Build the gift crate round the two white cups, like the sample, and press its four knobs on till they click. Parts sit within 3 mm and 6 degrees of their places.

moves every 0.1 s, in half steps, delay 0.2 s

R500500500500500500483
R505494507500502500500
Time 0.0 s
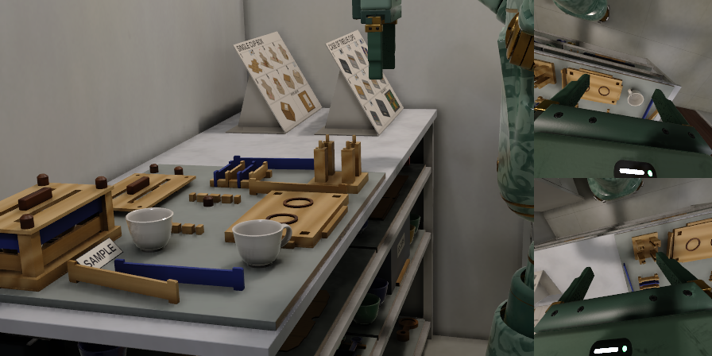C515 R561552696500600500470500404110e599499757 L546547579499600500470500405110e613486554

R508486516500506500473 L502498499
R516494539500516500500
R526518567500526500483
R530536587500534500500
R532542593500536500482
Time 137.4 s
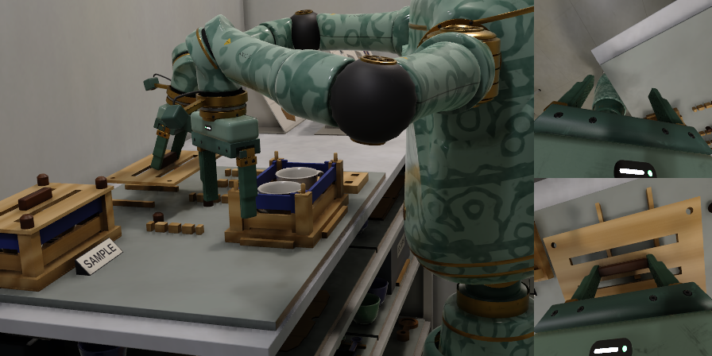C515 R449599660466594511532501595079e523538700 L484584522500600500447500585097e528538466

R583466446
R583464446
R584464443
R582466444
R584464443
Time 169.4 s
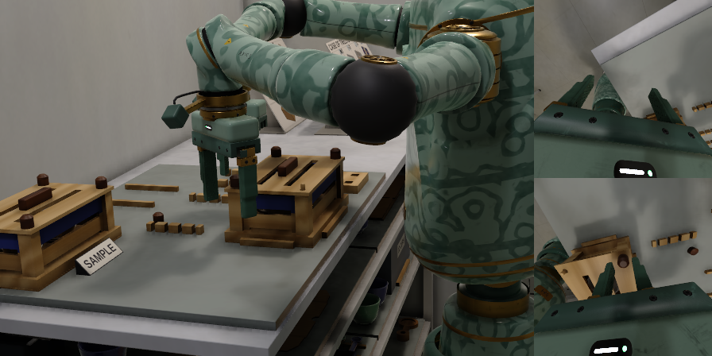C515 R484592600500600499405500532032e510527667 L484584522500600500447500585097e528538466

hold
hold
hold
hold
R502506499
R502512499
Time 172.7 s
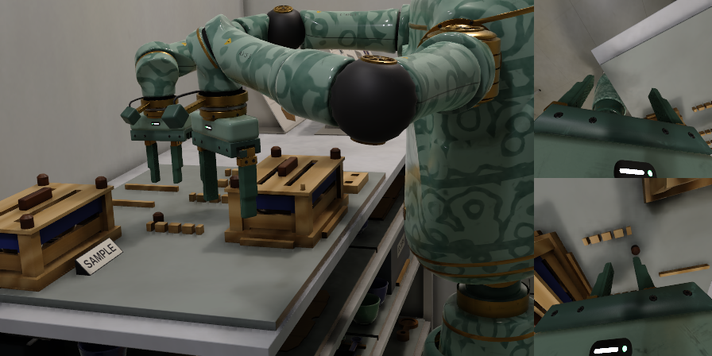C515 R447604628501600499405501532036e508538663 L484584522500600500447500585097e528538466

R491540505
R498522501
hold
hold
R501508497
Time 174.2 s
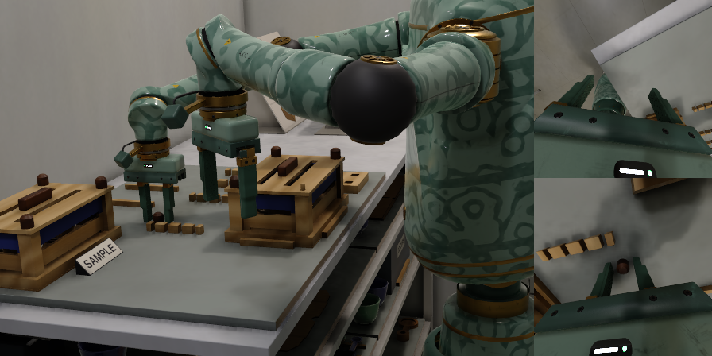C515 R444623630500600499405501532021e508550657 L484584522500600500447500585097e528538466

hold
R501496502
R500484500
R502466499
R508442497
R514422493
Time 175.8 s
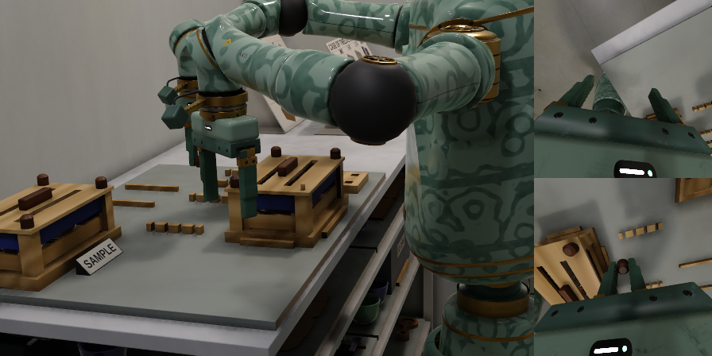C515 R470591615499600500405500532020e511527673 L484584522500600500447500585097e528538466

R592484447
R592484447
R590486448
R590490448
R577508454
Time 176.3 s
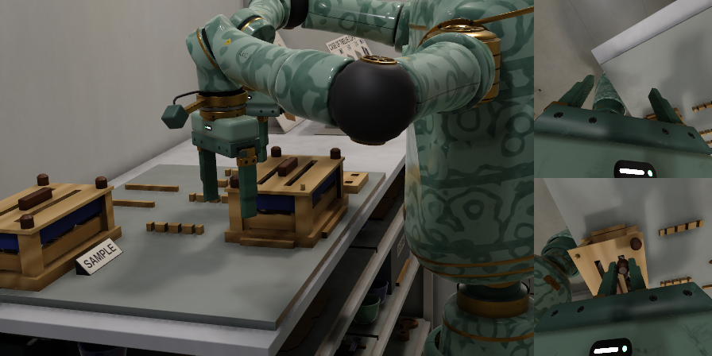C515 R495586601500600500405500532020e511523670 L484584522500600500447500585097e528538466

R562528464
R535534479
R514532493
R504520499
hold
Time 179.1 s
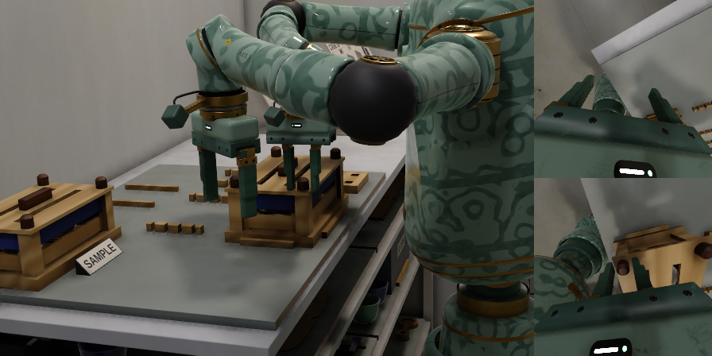C515 R513597590500600499405500532032e509530661 L484584522500600500447500585097e528538466

R501478502
R503460501
R503472501
hold
hold
R502498499500500500468
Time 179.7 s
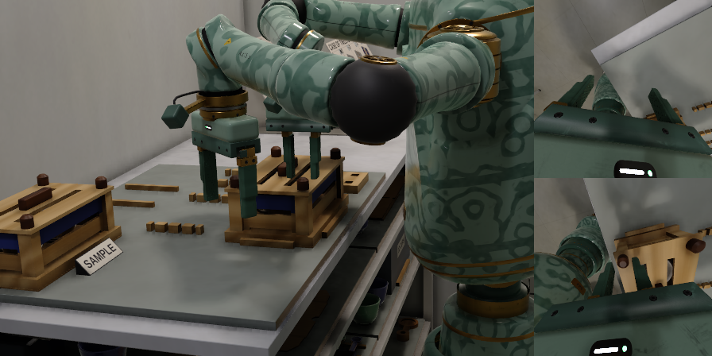C515 R514592590500600499405500532032e509527661 L484583522500600500447500585097e528538466

R503498501
hold
hold
R500502500
R500508500
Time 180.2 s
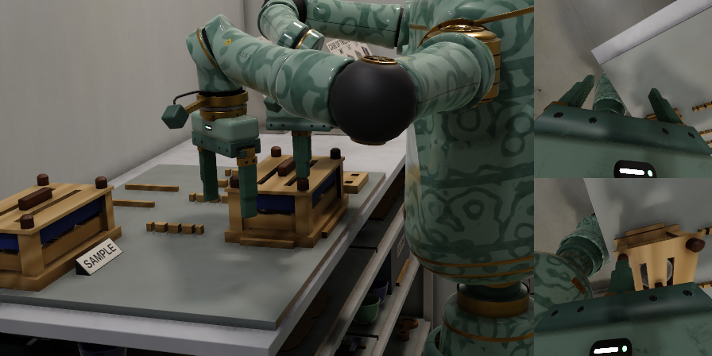C515 R514592590500600499405500532000e509527662 L484584522500600500447500585097e528538466

R502514499
R502518499
R500522500
R500524500
hold
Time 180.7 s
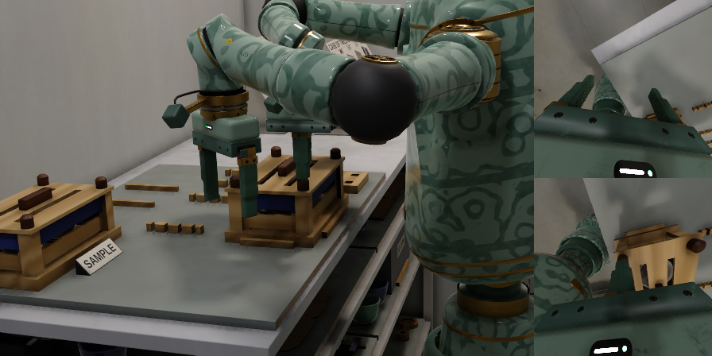C515 R513592590500600499405500532000e509527661 L484583522499600500447500585097e528538466

R501526502
R501524502
R500510500e497514499
R500498500
R502494499
hold
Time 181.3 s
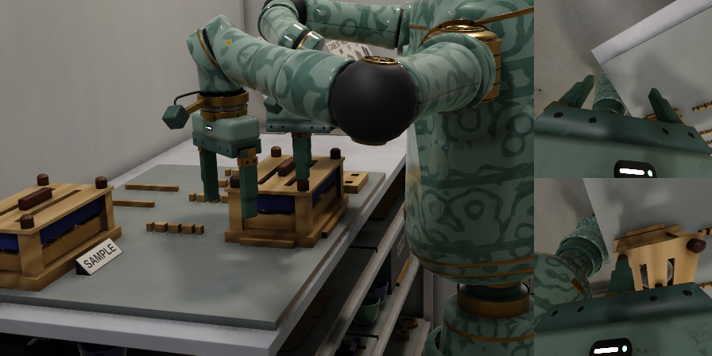C515 R513592590500600499405500532000e509528661 L484584522500600500447500585097e528539466

hold
hold
hold
R501498502
R501486508
R499476522500500500523
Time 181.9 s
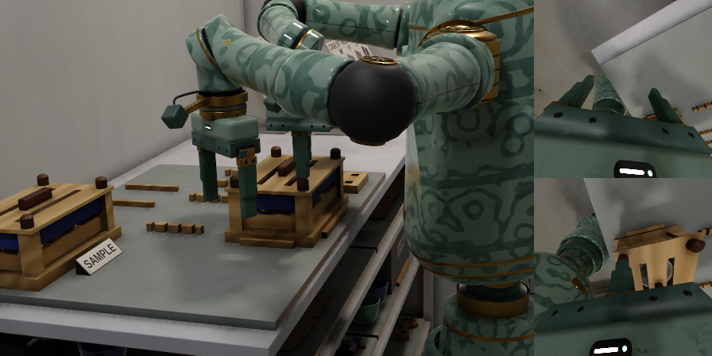C515 R514592590500600499405500532000e509527662 L484584522500600500447500585097e528539466

R500480555
R500488587500500500527
R500492604
R499494608502500499522
R499496608
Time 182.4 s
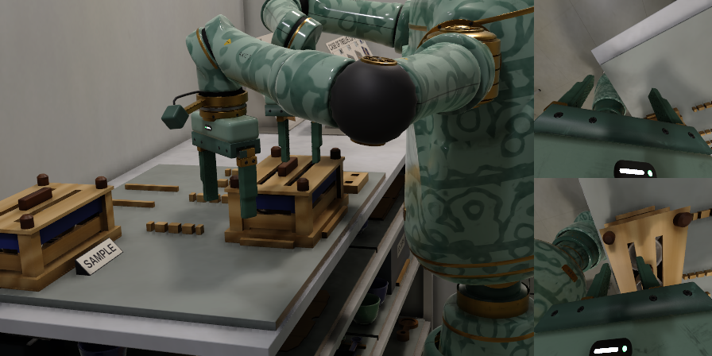C515 R513587607500600499405500532045e514524679 L484584522500600500447500585097e528539466

R498496611502500499523
R500496610
R500496610
R499494608
R498496611
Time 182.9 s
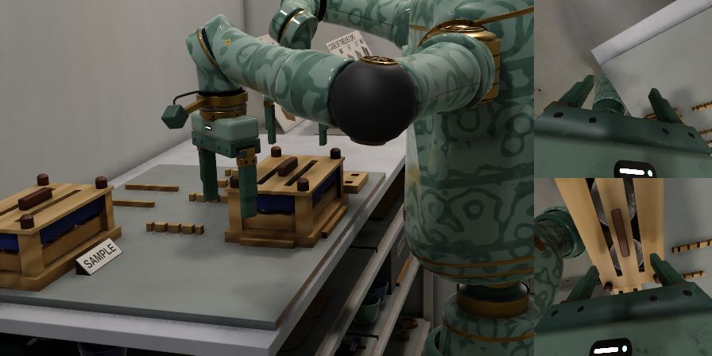C515 R513587634500600499405500532090e527523702 L484584522500600500447500585097e528539466

R498496611
R498496611
R500496610
R500496610
R499496606
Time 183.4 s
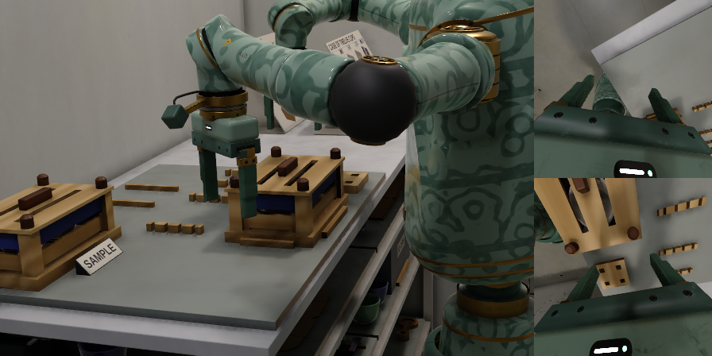C515 R513585667500600499405500532090e556526725 L484584522500600500447500585097e528539466

R499496600501500497500
R501496576
R500498549
R500498523
hold
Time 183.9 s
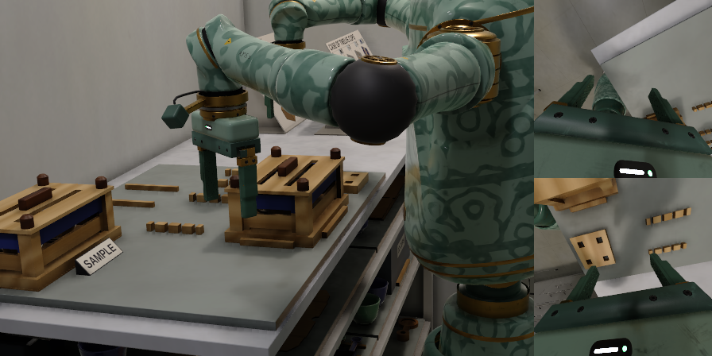C515 R513585688501600499405501532090e571530730 L484583523500600500447500585097e528539466

hold
R500500500
hold
hold
hold
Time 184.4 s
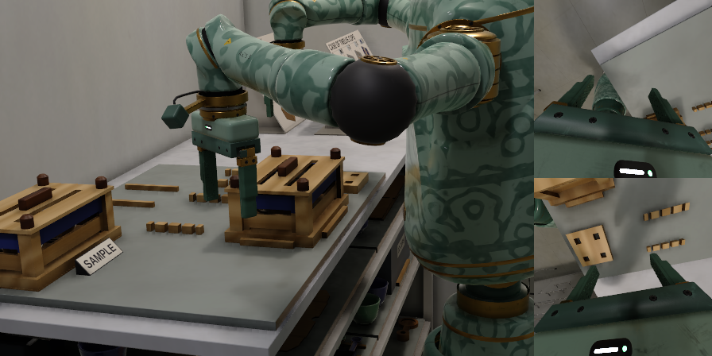C515 R512585690501600500405501532090e572530730 L484584522500600500447500585097e528539466

hold
hold
hold
hold
hold
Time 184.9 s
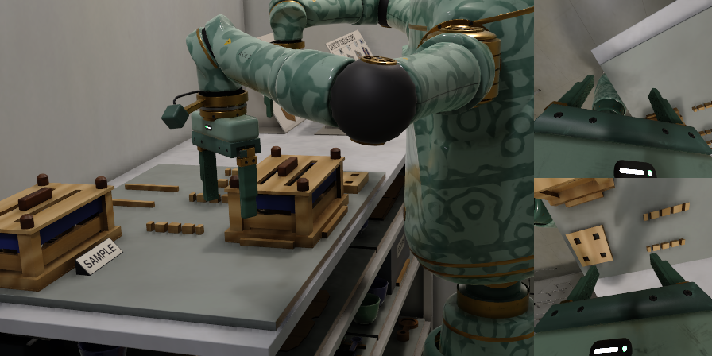C515 R512585690501600500405501532090e572530730 L484584522500600500447500585097e528539466

done
